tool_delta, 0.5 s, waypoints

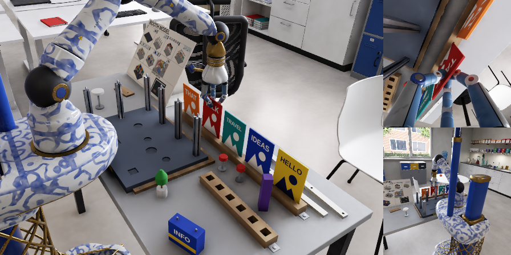R 89 587 1086, 1 100 0, 84 0 54, 0, tips 0 -10 146, 4 4 145, -6 4 145. Base. Camera 735, 1 54 84, 100 -2 0

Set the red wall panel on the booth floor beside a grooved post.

R500500421500500500524t500523485i475484477m526484477
